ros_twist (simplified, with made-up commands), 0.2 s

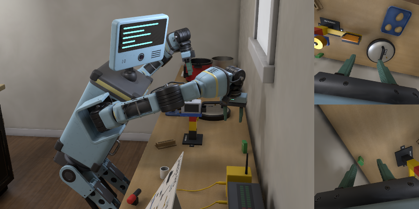R 624 -119 201, 2 15 -99, -98 19 1, 55. L 401 323 300, 21 -1 -98, -1 100 -1, 58. Base. Camera 553 -1615 792, -17 93 -33, 99 17 -3

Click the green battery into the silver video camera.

right_twist: {linear: {x: 0.084, y: 0.110, z: -0.107}, angular: {x: 0.15, y: -0.04, z: -1.43}}
right_gripper: {position: 0.055}
left_twist: {linear: {x: 0.000, y: 0.000, z: 0.000}, angular: {x: 0.00, y: 0.00, z: 0.00}}
left_gripper: {position: 0.058}
cmd_vel: {linear: {x: 0.000, y: 0.000}, angular: {z: 0.00}}
